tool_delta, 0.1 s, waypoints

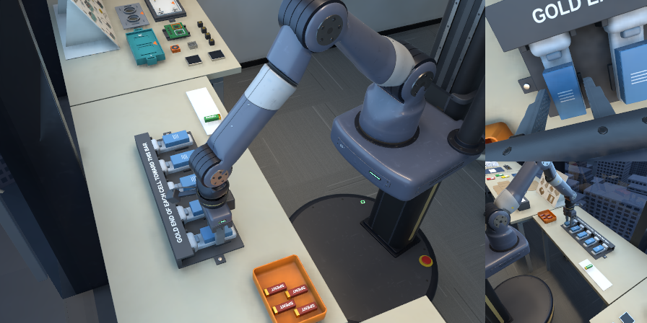R -60 893 625, 1 100 1, -37 0 93, 47. Base. Camera 933, 0 73 69, 100 0 0

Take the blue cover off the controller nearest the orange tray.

R500500500500500499477 B500500500
